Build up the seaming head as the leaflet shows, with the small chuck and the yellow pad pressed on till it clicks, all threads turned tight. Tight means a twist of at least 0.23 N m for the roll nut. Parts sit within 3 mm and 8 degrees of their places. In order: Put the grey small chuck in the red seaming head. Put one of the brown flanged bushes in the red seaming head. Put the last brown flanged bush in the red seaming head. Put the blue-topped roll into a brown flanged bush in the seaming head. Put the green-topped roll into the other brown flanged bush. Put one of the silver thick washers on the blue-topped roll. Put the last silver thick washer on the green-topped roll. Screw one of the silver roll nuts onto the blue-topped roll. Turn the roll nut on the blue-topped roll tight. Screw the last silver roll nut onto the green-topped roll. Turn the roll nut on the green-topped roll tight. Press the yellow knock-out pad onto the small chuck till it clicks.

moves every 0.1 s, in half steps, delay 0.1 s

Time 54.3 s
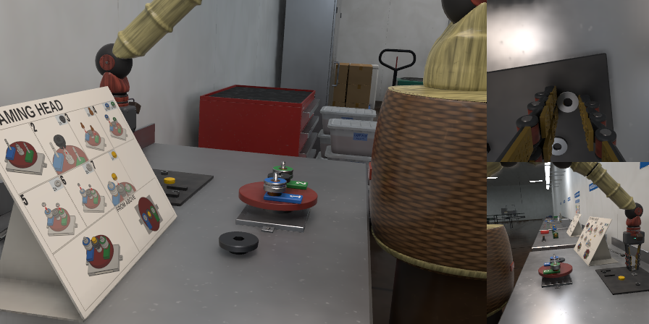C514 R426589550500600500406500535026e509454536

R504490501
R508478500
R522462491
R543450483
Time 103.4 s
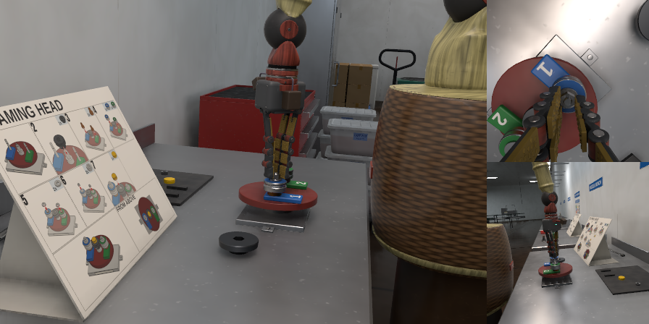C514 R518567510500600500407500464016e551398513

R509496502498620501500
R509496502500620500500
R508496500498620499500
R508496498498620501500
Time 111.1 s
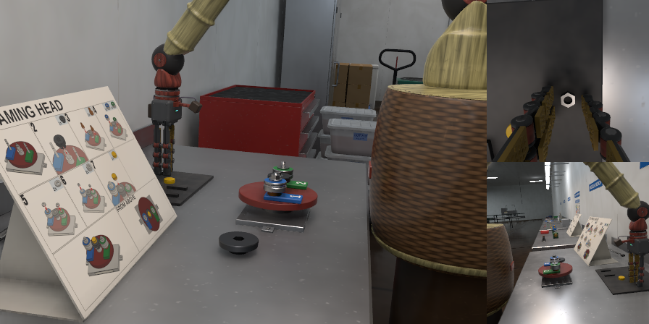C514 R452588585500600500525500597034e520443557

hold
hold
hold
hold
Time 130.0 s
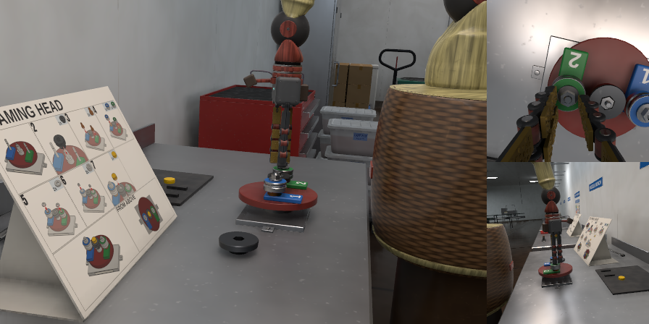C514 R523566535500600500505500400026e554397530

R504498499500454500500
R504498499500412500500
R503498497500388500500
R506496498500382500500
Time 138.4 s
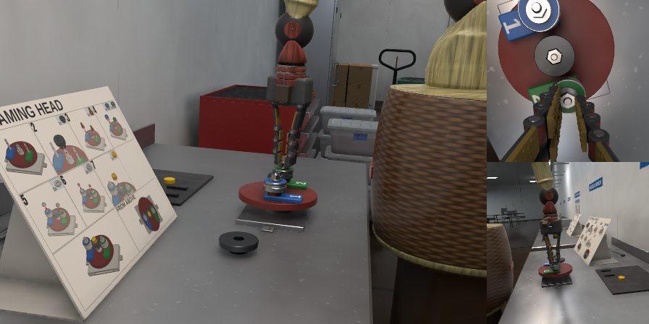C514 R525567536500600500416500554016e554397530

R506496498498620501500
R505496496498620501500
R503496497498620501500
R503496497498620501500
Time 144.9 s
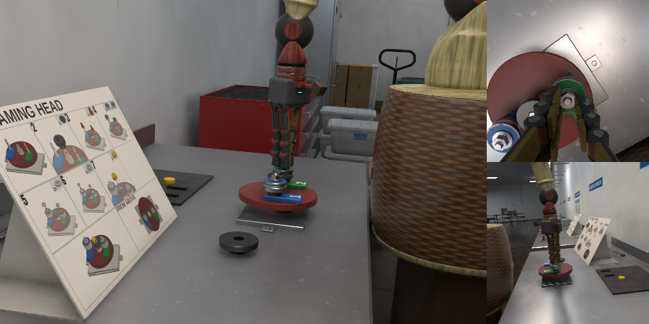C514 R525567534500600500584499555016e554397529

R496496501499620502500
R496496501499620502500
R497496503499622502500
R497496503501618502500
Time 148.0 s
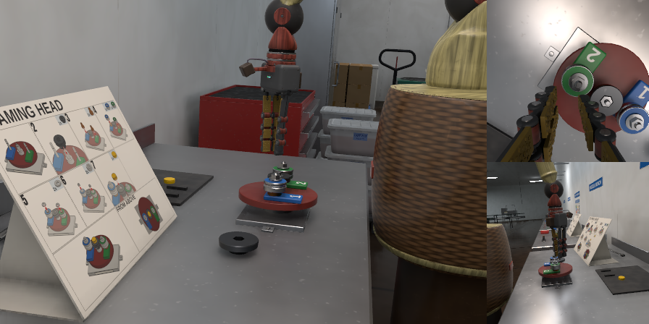C514 R515560539500600500545500411028e554395531

R396518549500482500500
R396522549500482500500
R398526549501480502500
R398528549501480502500
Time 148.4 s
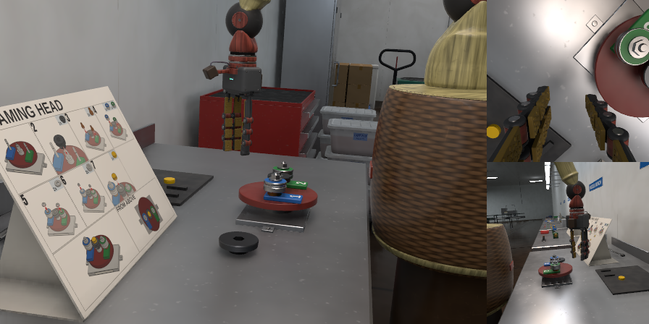C514 R494564549501600500557499418044e542405537

R399532548501482502500
R399536548501482504500
R405540546501482504500
R412538542501482504500
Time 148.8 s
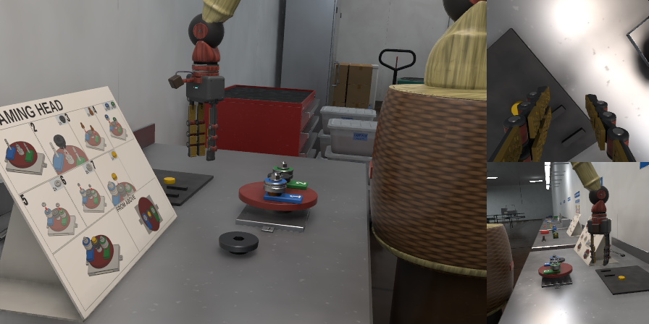C514 R473572559501600500567499426044e530418543

R427536536501482502500
R443532527501482502500
R461528518501484504500
R480520510501486504500
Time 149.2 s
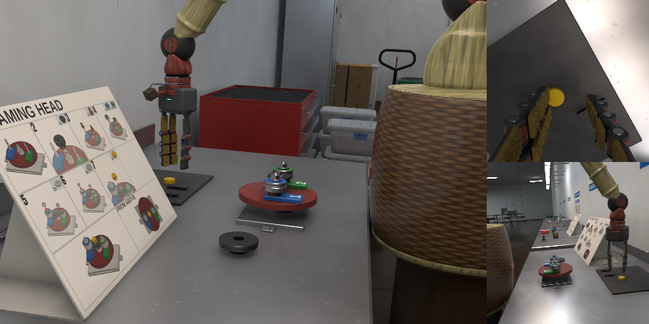C514 R459580566501600499576499435044e523430546

R493510504
R501502502501496502500
hold
hold
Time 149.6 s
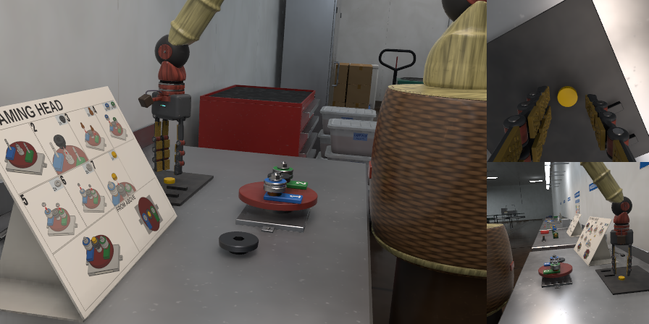C514 R457582567500600500579500439044e522432547

hold
R502504499
R502512499
R502522499
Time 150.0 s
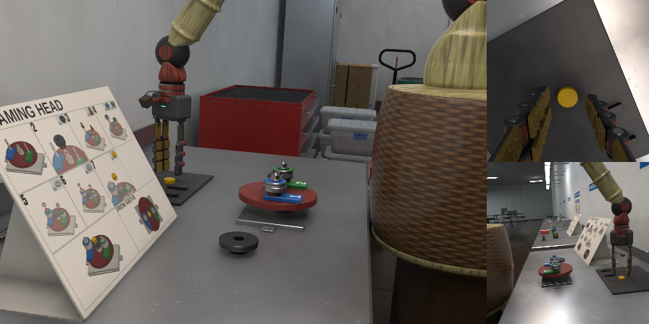C514 R457584567500600500579500439044e522433547

R500524500500500500471
R502518499
R502508499
R502502499
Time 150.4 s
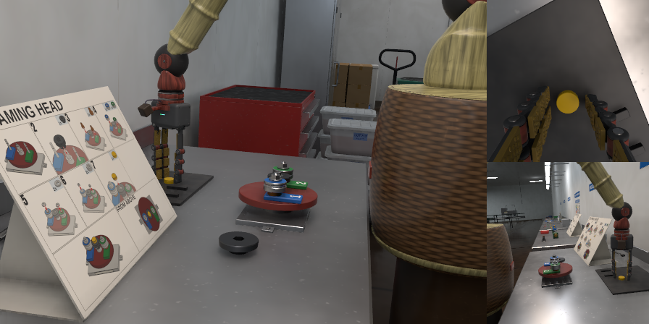C514 R456588566500600500579500439043e520436547

hold
hold
hold
hold
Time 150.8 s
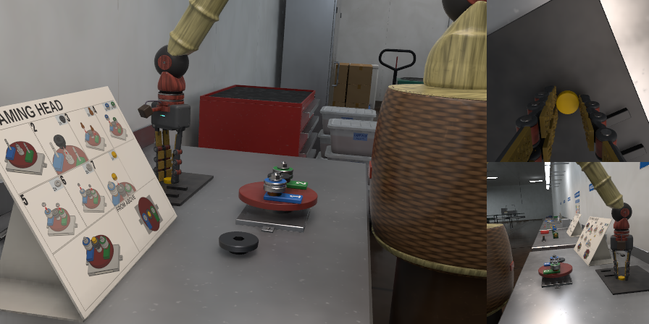C514 R456588566500600500579500439027e520436547

hold
hold
R504486501500498500500
R508474498500494500500
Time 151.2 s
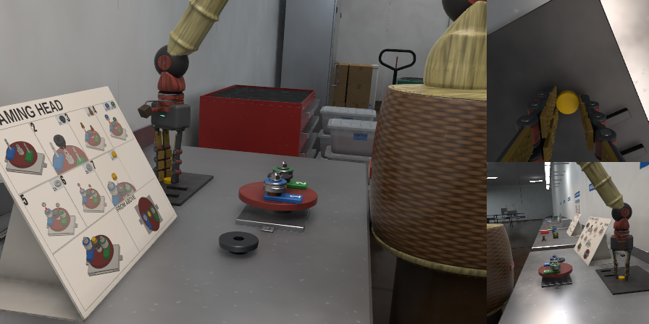C514 R456588566500600500579500439026e520436547

R519456488500490500500
R539446476500488500500
R562442461500486500500
R581444449500486500500
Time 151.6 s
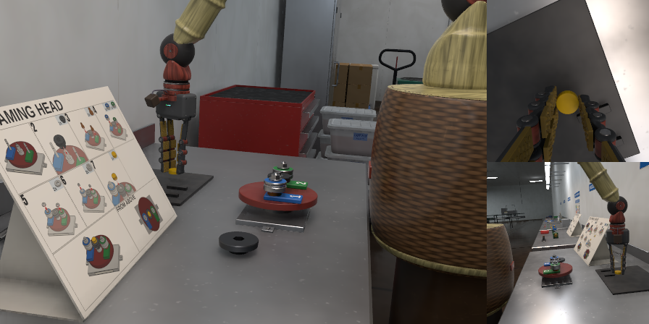C514 R463579562499600500584501446026e526425544

R591448442499486498500
R595452439499486498500
R595460439499486498500
R596464437499486498500
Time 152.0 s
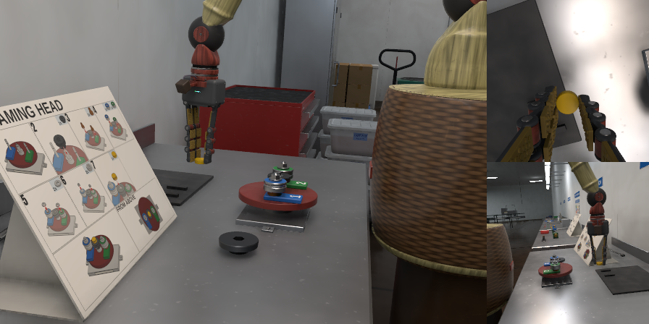C514 R481569550499600501589502454026e536410536

R598466436499486496500
R599468438499486496500
R599470438499486498500
R599474438498486499500
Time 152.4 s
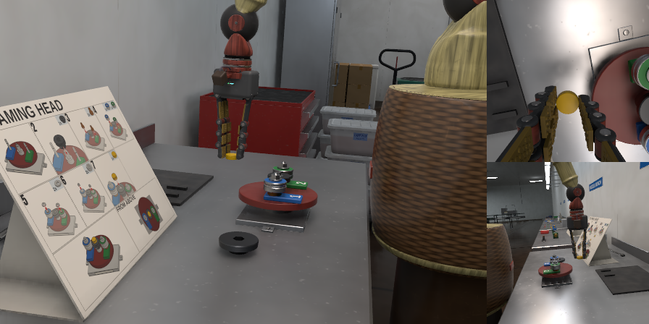C514 R500563536499600501593501463026e547400529

R591478442498486499500
R583486449498486499500
R569492457499486498500
R555500467499486498500
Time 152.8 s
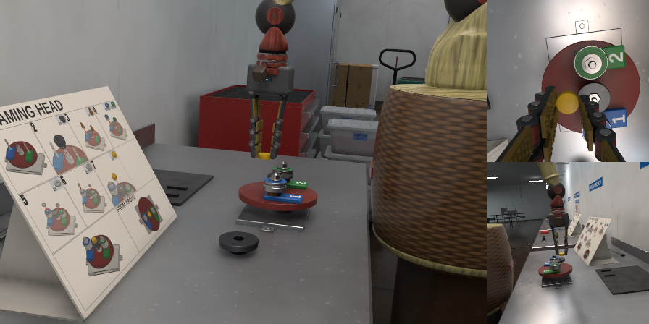C514 R517560525499600501596501473026e556394522

R536504479499488498500
R520508490498492499500
R510504497
hold
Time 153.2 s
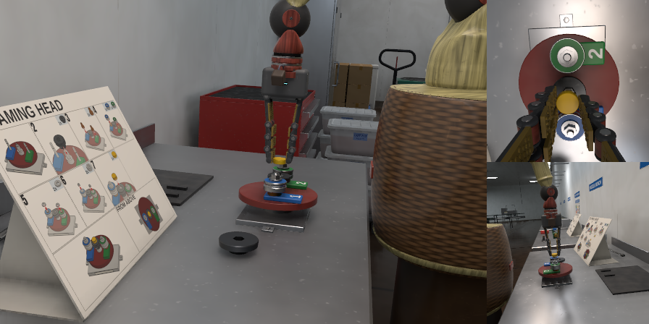C514 R522562522500600500598500479026e556394521

hold
R502504501
R502514499
R502518501
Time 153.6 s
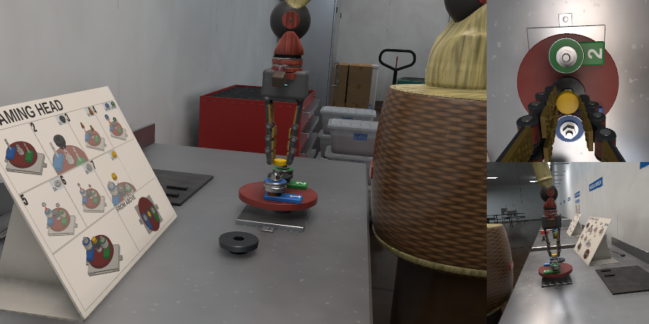C514 R522563522500600500598500478026e556394521

R502516501
R502512501
R502510501
R502508501
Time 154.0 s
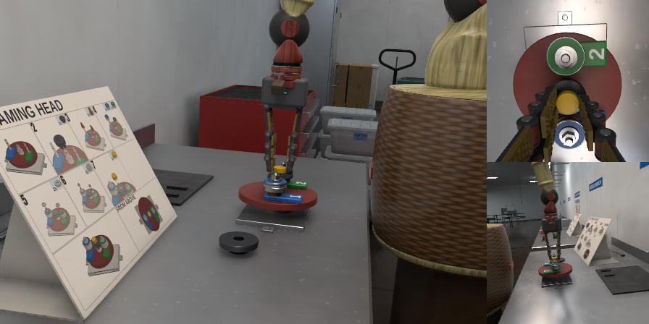C514 R522567522500600500598500478026e553397521

R502508501
Re482504497
hold
hold
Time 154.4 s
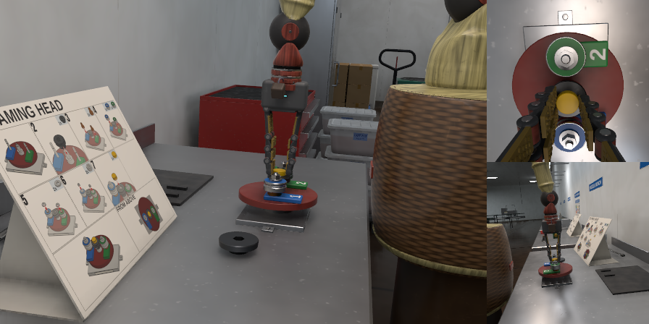C514 R522568522500600500598500479026e551398521

R502506501
R502510501
R502516501
R502520501
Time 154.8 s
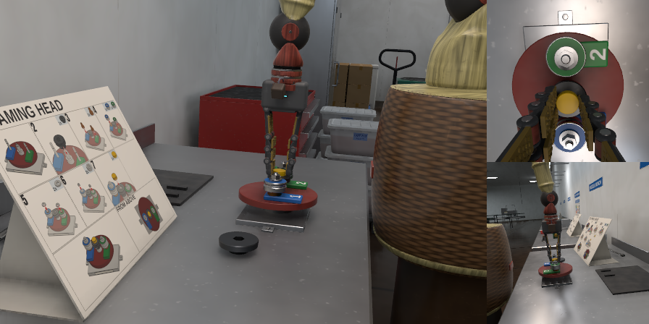C514 R522568522500600500598500478026e551399521

hold
R502516499
R502508499
R502500499
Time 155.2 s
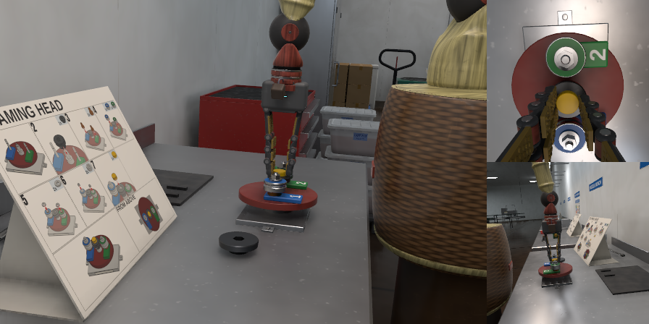C514 R522568522500600500598500479026e551399521

R502494499
R502490499
hold
hold
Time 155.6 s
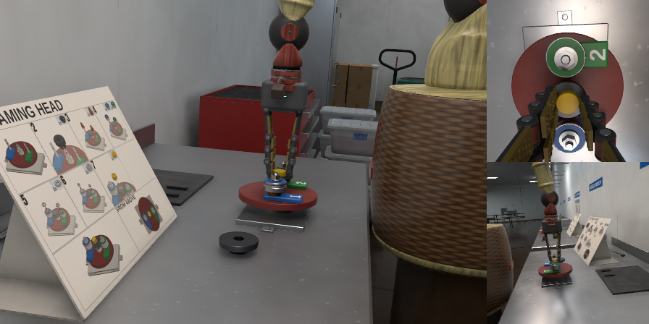C514 R522568522501600500598499478026e551398521

R502490499501500502514
hold
hold
hold
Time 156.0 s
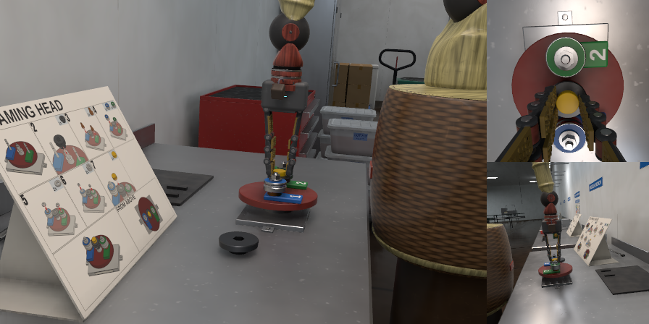C514 R522567522500600500598500478031e552398520

hold
hold
R501496504
R503488503
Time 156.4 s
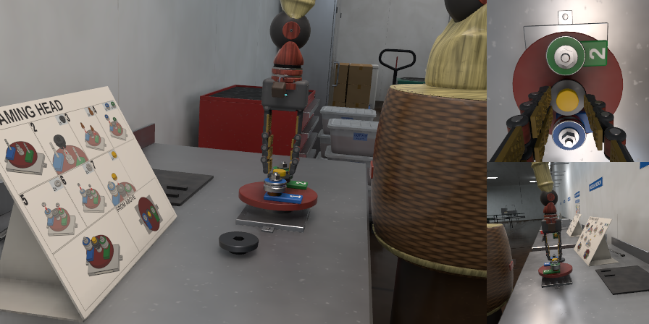C514 R522567522500600500598500479040e552398520

R504476501
R509454502
R515434500500500500520
R525416501
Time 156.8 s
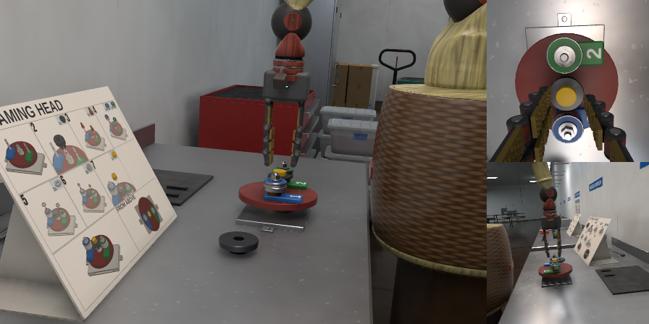C514 R523559522500600500598500478040e559391520

R537408499
R542412500
R542422500
R534438501
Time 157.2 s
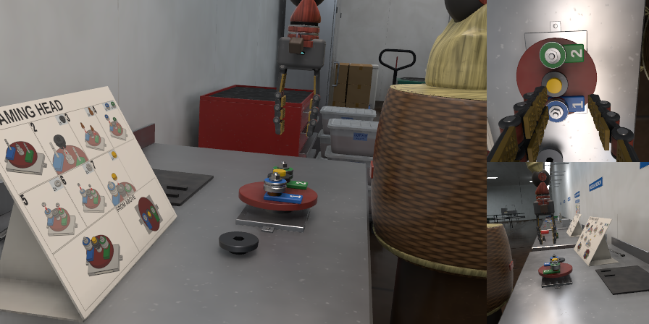C514 R530542521499600500598501478058e578380520

R527450500
R517466501
R513478502
R507488502
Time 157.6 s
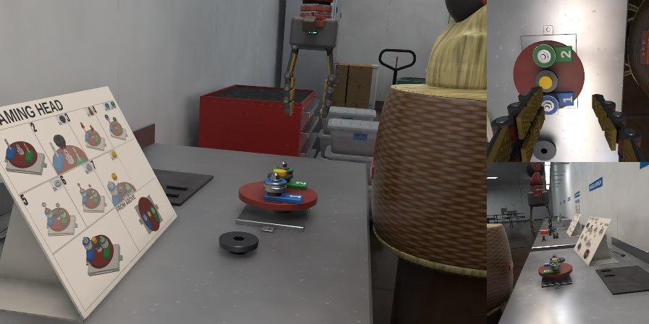C514 R534535521500600500598500479060e587376519

hold
hold
hold
hold
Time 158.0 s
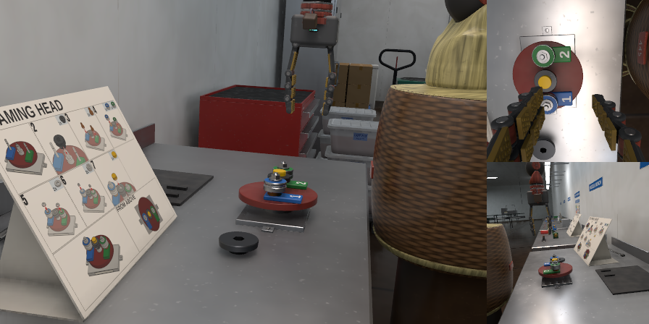C514 R534535521500600500598500478060e588375519

hold
hold
hold
hold
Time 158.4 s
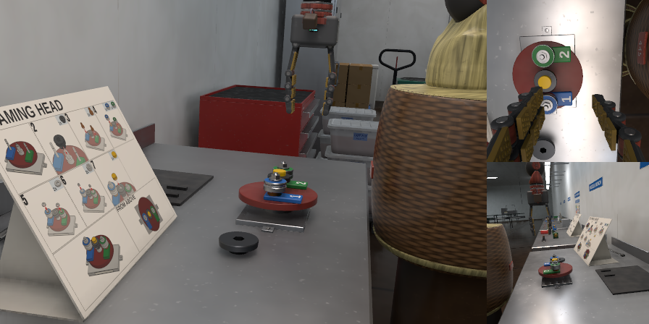C514 R534535521500600500598500478060e588375519

hold
hold
hold
hold
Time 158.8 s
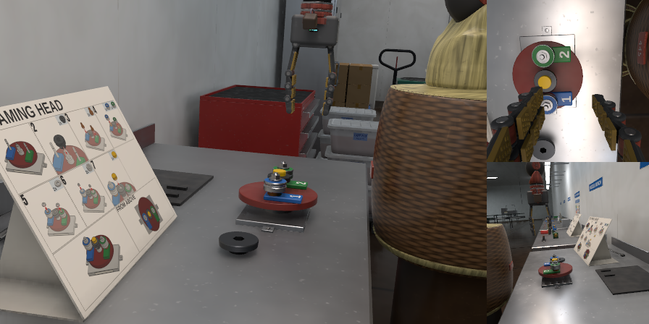C514 R534535521500600500598500478060e588375519

done
